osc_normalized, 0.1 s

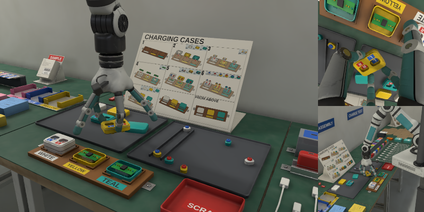R 454 208 77, 0 0 -100, 20 98 0, 55, tips 0 -36 147, 102 -33 138, 21 29 147, -21 28 147, -102 -33 138. Base. Camera 136 -395 370, 57 74 -35, 79 -61 2

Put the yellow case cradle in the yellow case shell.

[-0.070, -0.029, 0.000, -0.001, 0.005, -0.196, 0.50, 0.000, 0.000, 0.000, 0.000, 0.000, 0.000, 0.000, 0.000, 0.000, 0.000, 0.000, 0.000, 0.000, 0.000, 0.000, 0.000, 0.000, 0.000]
